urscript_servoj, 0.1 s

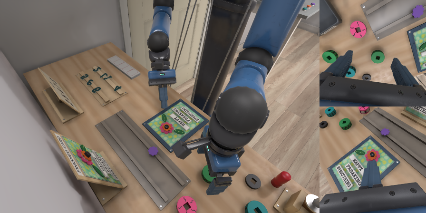R joints -39 -19 112 12 -49 163, 366 61 72, 44 57 -70, 78 -62 -1, 0. L joints 13 11 103 0 -113 123, 482 310 118, 1 0 -100, -69 -73 0, 94. Torso joints 715. Camera 709 342 556, -50 -44 -74, -68 73 3
servoj([-0.6789, -0.3230, 1.9607, 0.2163, -0.8601, 2.8460]) # right
rq_move(255) # right
servoj([0.2320, 0.1886, 1.7911, 0.0017, -1.9729, 2.1545]) # left
rq_move(0) # left
set_torso([0.715])

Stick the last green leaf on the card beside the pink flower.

servoj([-0.6420, -0.4057, 2.1109, 0.2365, -0.9352, 2.8201]) # right
rq_move(146) # right
servoj([0.2317, 0.1889, 1.7895, 0.0015, -1.9716, 2.1548]) # left
